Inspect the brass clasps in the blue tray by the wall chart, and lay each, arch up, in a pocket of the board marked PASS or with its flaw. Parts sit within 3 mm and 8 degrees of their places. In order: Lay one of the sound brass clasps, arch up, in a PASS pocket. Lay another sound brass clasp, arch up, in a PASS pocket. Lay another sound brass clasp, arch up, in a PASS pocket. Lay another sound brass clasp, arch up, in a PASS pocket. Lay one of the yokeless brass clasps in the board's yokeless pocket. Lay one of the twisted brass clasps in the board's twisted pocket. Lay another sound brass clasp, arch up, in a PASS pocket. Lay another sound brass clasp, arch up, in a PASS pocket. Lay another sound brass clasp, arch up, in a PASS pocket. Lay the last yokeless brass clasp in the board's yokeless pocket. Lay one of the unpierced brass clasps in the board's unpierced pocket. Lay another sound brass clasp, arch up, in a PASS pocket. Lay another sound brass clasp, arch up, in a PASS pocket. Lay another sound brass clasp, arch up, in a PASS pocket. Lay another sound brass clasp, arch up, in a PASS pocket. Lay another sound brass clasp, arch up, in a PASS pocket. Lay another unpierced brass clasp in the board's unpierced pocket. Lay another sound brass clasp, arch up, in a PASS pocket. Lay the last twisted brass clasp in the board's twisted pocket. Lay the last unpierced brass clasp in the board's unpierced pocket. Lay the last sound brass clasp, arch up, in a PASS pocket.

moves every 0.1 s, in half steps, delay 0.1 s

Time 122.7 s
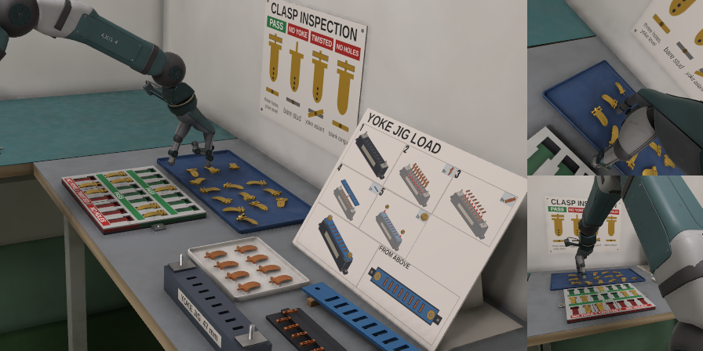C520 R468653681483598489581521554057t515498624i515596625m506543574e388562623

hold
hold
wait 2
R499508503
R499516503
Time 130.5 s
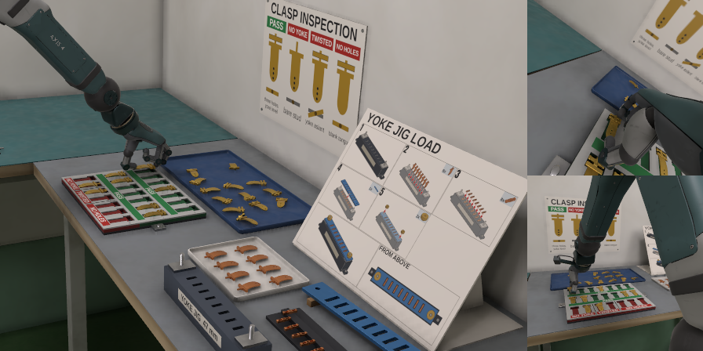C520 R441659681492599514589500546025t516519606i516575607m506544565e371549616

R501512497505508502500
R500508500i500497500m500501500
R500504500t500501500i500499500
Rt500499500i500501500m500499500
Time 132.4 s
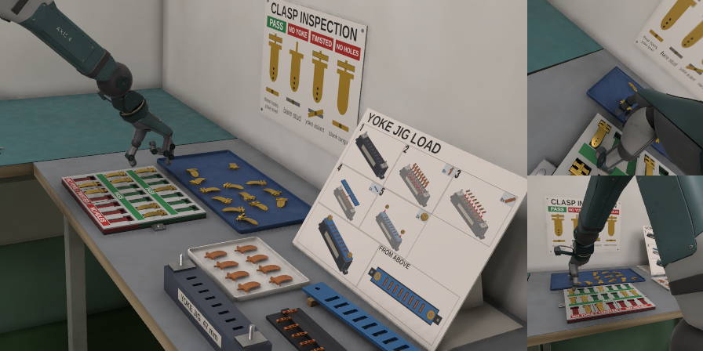C520 R447652681487599500584511552052t516500623i516593625m506543571e373550616

R549502500479484507500t502498501m500500503
R528512501485486505500t501498500
R510510499t498498500
Rt498499500
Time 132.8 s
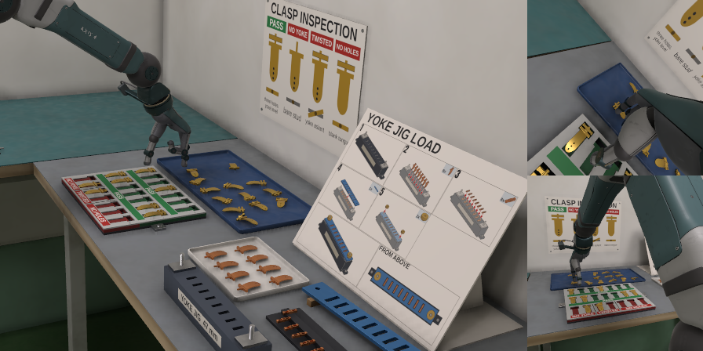C520 R454654681483598487578521559057t516498624i515596625m506543574e380555620

hold
hold
hold
R500510500
R500518500
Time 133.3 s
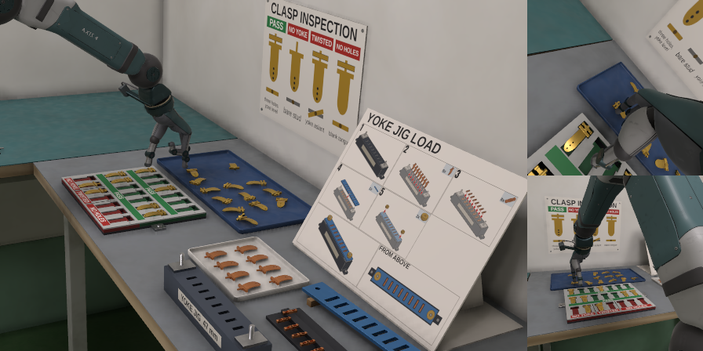C520 R454654681483598488578521558057t515498624i515596625m506543574e380555620

R500518500
R503510501
R508504512500498500500
R518500526
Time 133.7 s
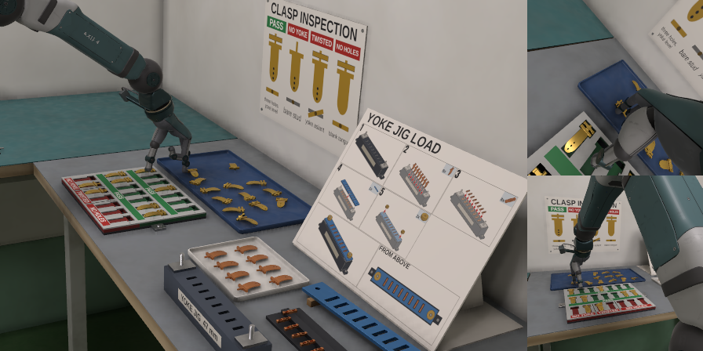C520 R455657681483598488578521558057t515498624i515596625m506543574e381557621

R522500533500498500500
R523500530500498500500
R525500529
R525500529
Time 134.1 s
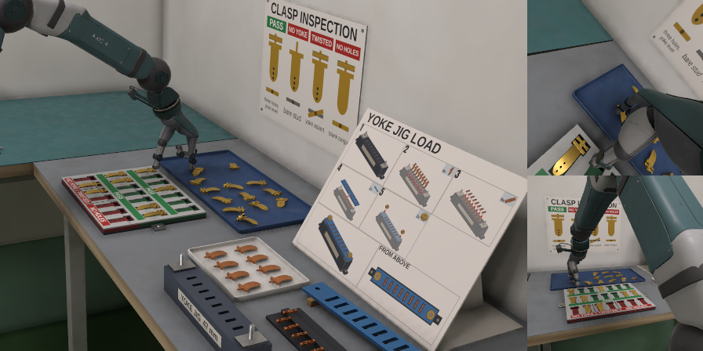C520 R459657687483598487577521560057t515498624i515596625m506543574e385561625

R525500527500498500500
R523498524
R515492514503500497500
R510488505504502494500t500505500i500494500
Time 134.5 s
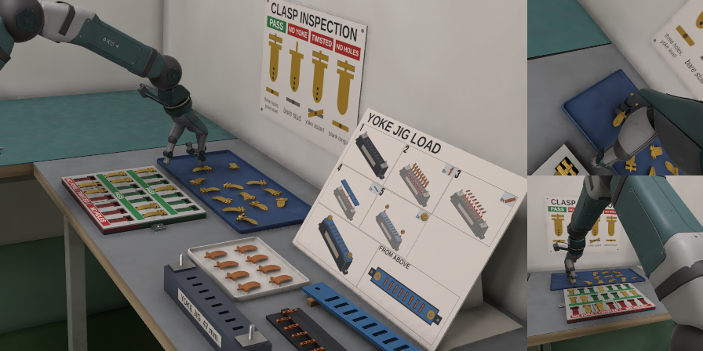C520 R464656692483598487577521560057t515498624i515596625m506543574e388565628

R518492502509504490500t500510496i500488491
R534504505512508487500t500512489i500488489
R543520508514510486500t501513483i501490484
R541526507514508486500t500507495i500499500
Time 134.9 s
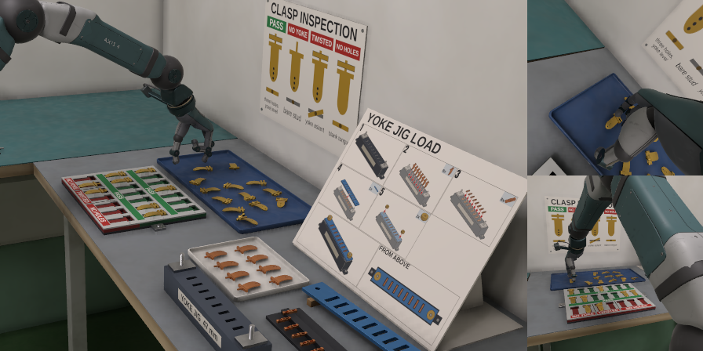C520 R469656694490599494580511558037t516510617i515582616m506543574e390566628

R529524505512506487500t499499498i500499495
R515518501509504490500t499499499i500500499
R506508500506502494500t499502497i500497497m500500499
Rt500502496i500499497m500501501
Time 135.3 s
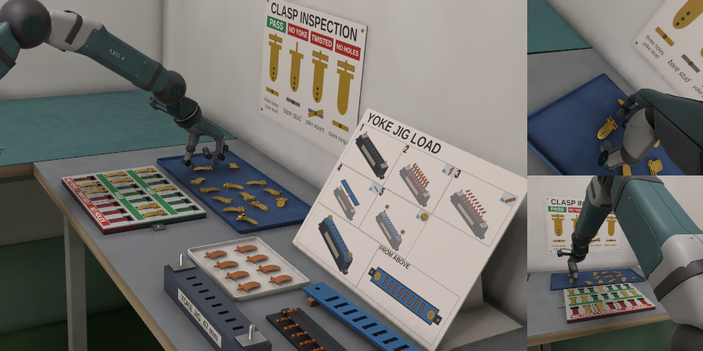C520 R475661695497600502583501556033t515513611i515580611m506543574e391567628

R500500500t500500501i500499499m500501500
Rt500502501i500497499m500500498
Rt500499501i500501500m500499500
Rt500502499i500498499m500500499
Rt500502499i500498499m500500497
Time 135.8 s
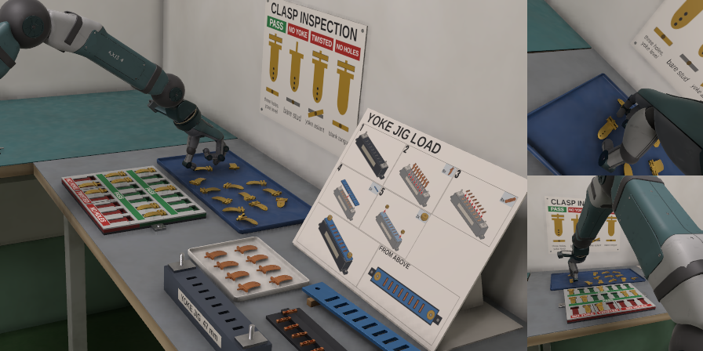C520 R475661695498600503583500556030t515515611i516577609m506543573e391567628

Rm500500497
Rt501502498i501498498m500500497
Rt501499497i500503499m500500504
R500500500501502502500
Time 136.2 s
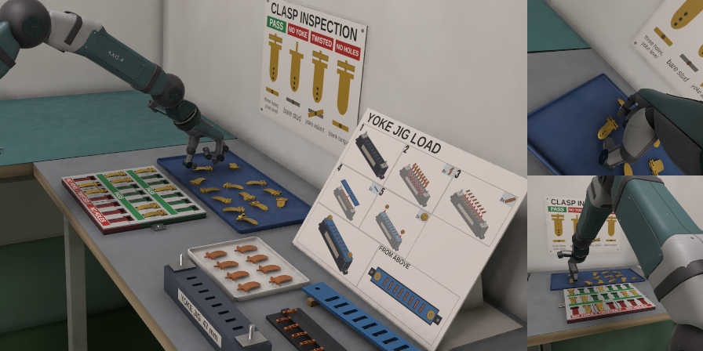C520 R475661695498600503583500556027t516518608i516575607m506543571e391567628

R500502500508512504500
R498504501515522507500
R496504499520528510500
R496504499520530510500
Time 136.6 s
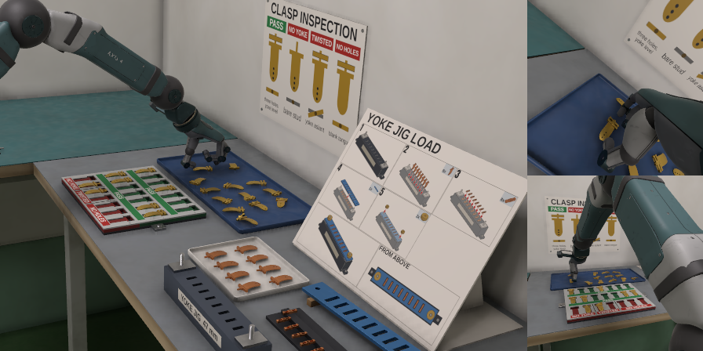C520 R474661695495599512590499544030t516516607i516578607m506543574e391567627

R496504501522530509500
R496504501520528510500
R498508501513518506500
R500510500
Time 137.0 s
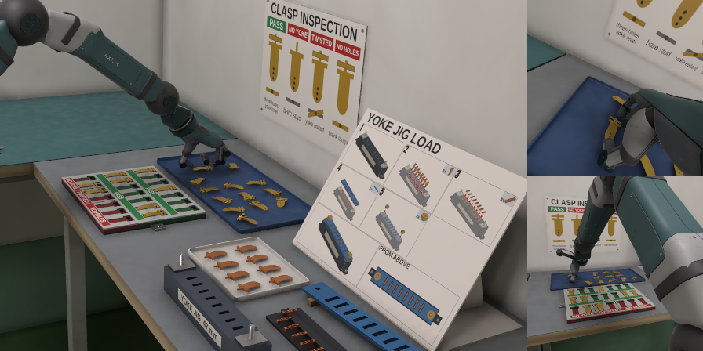C520 R474662696492596527596500527030t516516607i516578607m506543574e390566627

R500512500
R498508501
hold
R500504500
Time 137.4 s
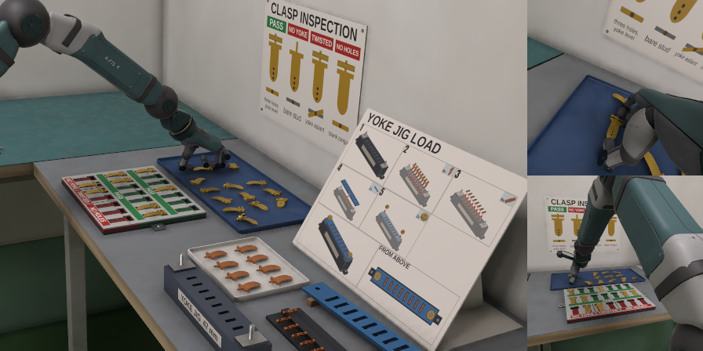C520 R474664696492596527596500527029t516516607i516578607m506543574e391567627

Rt500505499i500495500
hold
R500502500t500506500i500495500
Rt499500500i500499500
Rt500502499i500497499m500500498
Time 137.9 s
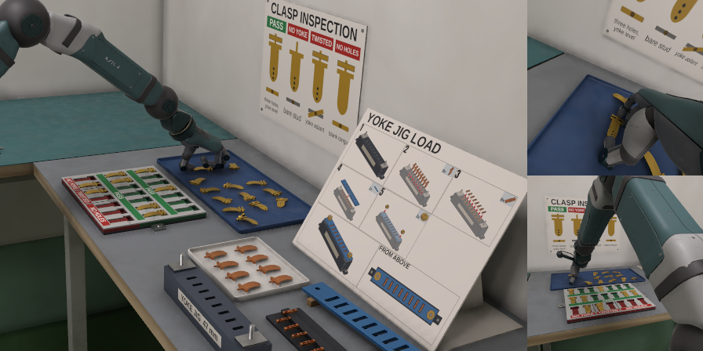C520 R474664696492596527596500527025t516519607i516575608m506543574e391567627

Rt500503499m500500497
Ri500496499m500500497
Rm500500497
Rm500500497
